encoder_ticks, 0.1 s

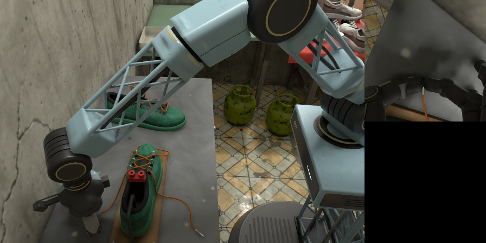R joints -31 44 -7 86 -5 49 88, 759 305 6, 8 -12 -99, 52 -84 14, 0, tips 0 -15 158, 30 95 176, 0 7 160, -30 94 176. Torso joints 523. Camera 481 700 701, 7 -75 -65, -99 -10 1
1697,2549,1974,3028,1992,2609,3046,0,0,-15,158,30,95,176,0,7,160,-30,94,176,523

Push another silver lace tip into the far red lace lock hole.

1698,2549,1975,3028,1993,2610,3046,2,0,-17,158,30,94,177,0,9,160,-30,93,177,523
